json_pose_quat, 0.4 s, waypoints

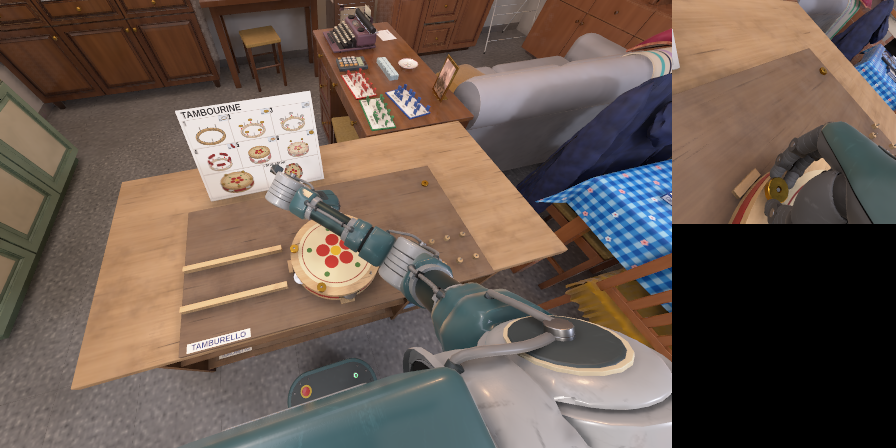R 557 -102 78, 0 0 -100, 28 -96 0, 17, tips 15 30 124, 24 63 125, 7 61 125, -10 43 56, -22 42 51. Base. Camera 121 -21 723, 52 -14 -84, -27 -96 0
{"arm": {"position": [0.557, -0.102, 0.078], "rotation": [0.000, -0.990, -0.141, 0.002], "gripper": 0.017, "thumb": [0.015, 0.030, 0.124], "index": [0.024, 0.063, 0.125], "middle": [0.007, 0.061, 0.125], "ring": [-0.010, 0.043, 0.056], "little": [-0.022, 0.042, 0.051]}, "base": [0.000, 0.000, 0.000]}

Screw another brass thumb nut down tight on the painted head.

{"arm": {"rotation": [-0.001, -0.989, -0.148, 0.001], "gripper": 0.004, "thumb": [0.015, 0.031, 0.124], "index": [0.024, 0.062, 0.125], "middle": [0.006, 0.061, 0.125], "ring": [-0.011, 0.043, 0.056], "little": [-0.021, 0.041, 0.051]}}
